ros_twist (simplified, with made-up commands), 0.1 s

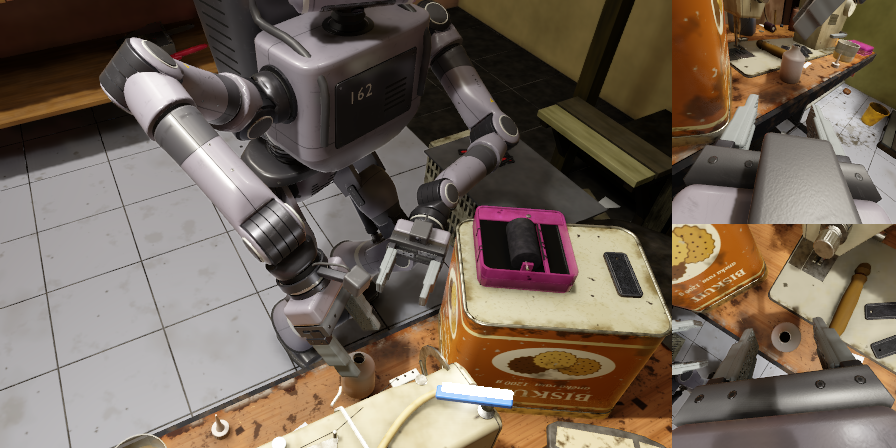R 524 -409 885, 48 23 -84, 43 -90 0, 69. L 465 -249 816, 43 -89 -15, -90 -43 0, 63. Camera 816 -703 1530, -53 47 -71, 67 75 -1

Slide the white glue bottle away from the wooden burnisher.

right_twist: {linear: {x: -0.007, y: 0.007, z: -0.034}, angular: {x: 0.00, y: 0.00, z: 0.00}}
right_gripper: {position: 0.069}
left_twist: {linear: {x: 0.000, y: 0.000, z: 0.000}, angular: {x: 0.00, y: 0.00, z: 0.00}}
left_gripper: {position: 0.063}
